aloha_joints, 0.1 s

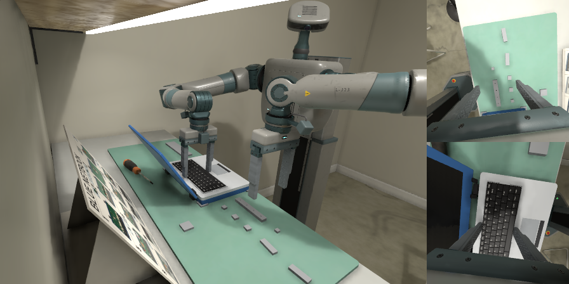R joints 76 17 -81 105 -102 98 -3, 536 2 52, 1 0 -100, -100 0 -1, 89. L joints 106 60 -105 123 95 -84 -27, 496 313 131, 0 0 -100, 100 0 0, 103. Torso joints 670. Base. Camera 954 700 462, -54 -77 -34, -83 55 6
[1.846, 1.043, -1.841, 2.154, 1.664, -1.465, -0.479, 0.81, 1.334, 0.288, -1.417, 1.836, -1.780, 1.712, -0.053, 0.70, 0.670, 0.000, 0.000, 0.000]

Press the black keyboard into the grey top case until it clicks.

[1.844, 1.042, -1.841, 2.150, 1.664, -1.464, -0.483, 0.81, 1.319, 0.286, -1.427, 1.823, -1.792, 1.699, -0.064, 0.62, 0.670, 0.000, 0.000, 0.000]
